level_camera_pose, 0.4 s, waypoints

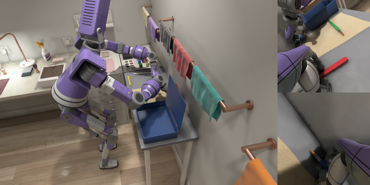R 201 1038 1059, 9 89 -44, 99 -5 12, 13, tips 17 27 106, 18 66 108, 6 44 74, -10 40 66. L 67 1041 1329, 0 100 0, -21 0 98, 12, tips 17 -28 106, 17 -67 107, 6 -44 75, -10 -40 66. Base. Camera 1757, -4 65 76, 100 6 0
R550759515509589456599495512013t500500500i500500500m500500500r500500500 L517760582500600500479500598012t500500500i500500500m500500500r500500500 B500500500

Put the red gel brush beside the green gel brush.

R551760515509589455599496512003t500505501i501492500r500500499 L517760582500600500479500598004t500495500i500508500r500500499
